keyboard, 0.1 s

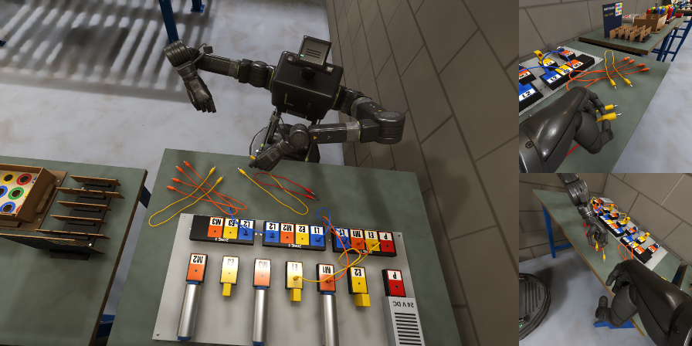R -132 758 697, 23 96 12, 45 1 -90, 12, tips 17 28 106, 17 66 108, 7 44 74, -10 40 66, -21 39 59. L 46 869 524, -41 86 30, 60 0 80, 1, tips 17 -35 106, 19 -57 109, 7 -44 63, -10 -41 57, -22 -41 52. Base. Camera 1742, 7 88 47, 100 -8 0

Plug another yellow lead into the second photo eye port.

L> d9 r5 s8 e1 x1 ring 0 -1 -1 little 0 -1 -1
